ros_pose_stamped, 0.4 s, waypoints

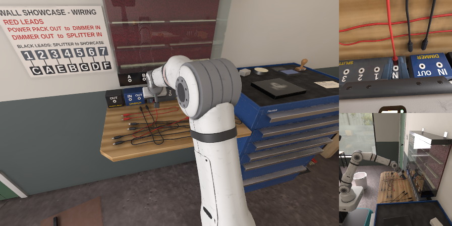R 722 148 50, 58 8 -81, -13 99 0, 12. Base. Camera 11 140 480, 80 -9 -59, -11 -99 0
pose: {position: {x: 0.7223, y: 0.1479, z: 0.0501}, orientation: {x: -0.062, y: 0.949, z: 0.021, w: 0.307}}
gripper: {position: 0.0117}
base: {forward: 0.0000, left: 0.0000, turn_left: 0.000}

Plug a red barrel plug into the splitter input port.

pose: {position: {x: 0.7230, y: 0.1479, z: 0.0496}, orientation: {x: -0.061, y: 0.949, z: 0.021, w: 0.307}}
gripper: {position: 0.0003}
